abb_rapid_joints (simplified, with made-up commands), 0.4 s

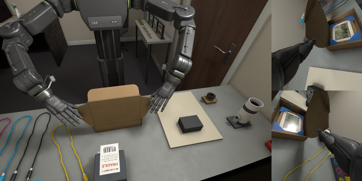R joints 64 46 -79 73 96 -47 -37, 593 -227 148, -3 -3 -100, 59 80 -4, 24, tips 47 87 62, 23 120 81, 4 126 89, -14 122 81, -34 103 71. L joints 78 44 -103 71 113 -38 -42, 599 220 150, -2 3 -100, -57 82 4, 25, tips 47 -87 62, 22 -121 81, 3 -129 85, -15 -122 82, -34 -103 72. Torso joints 880. Base. Camera 1018 5 650, -72 15 -68, 20 98 0
T_ROB_R: MoveAbsJ [64.1,46.1,-79.4,73.2,95.9,-47.0,-36.5], v10, fine, tool0;
T_ROB_R: g_MoveTo 23.5;
T_ROB_R: Set_thumb [46.9,87.2,62.5];
T_ROB_R: Set_index [22.8,120.3,81.2];
T_ROB_R: Set_middle [3.6,126.4,88.9];
T_ROB_R: Set_ring [-14.4,122.4,81.5];
T_ROB_R: Set_little [-33.8,103.4,71.4];
T_ROB_L: MoveAbsJ [78.3,44.1,-102.9,71.3,113.1,-37.8,-42.0], v10, fine, tool0;
T_ROB_L: g_MoveTo 25.4;
T_ROB_L: Set_thumb [46.8,-87.1,62.2];
T_ROB_L: Set_index [22.4,-120.8,80.9];
T_ROB_L: Set_middle [3.2,-129.4,85.5];
T_ROB_L: Set_ring [-14.9,-121.7,81.8];
T_ROB_L: Set_little [-33.8,-102.8,71.9];
Set_torso [879.8];
Set_base [0.0,0.0,0.0];

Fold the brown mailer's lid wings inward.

T_ROB_R: MoveAbsJ [64.4,39.6,-80.8,65.9,97.8,-46.2,-41.6], v100, fine, tool0;
T_ROB_R: g_MoveTo 23.7;
T_ROB_R: Set_thumb [47.0,87.5,62.7];
T_ROB_R: Set_index [22.7,120.4,81.2];
T_ROB_R: Set_middle [3.6,128.8,85.6];
T_ROB_R: Set_ring [-14.5,123.5,80.6];
T_ROB_R: Set_little [-33.8,103.3,71.5];
T_ROB_L: MoveAbsJ [75.3,37.5,-100.8,63.6,114.8,-38.8,-46.8], v100, fine, tool0;
T_ROB_L: Set_thumb [46.4,-87.3,62.2];
T_ROB_L: Set_index [22.2,-120.1,81.3];
T_ROB_L: Set_middle [3.3,-129.5,85.7];
T_ROB_L: Set_ring [-14.9,-121.3,81.5];
Set_base [-0.1,0.3,0.0];
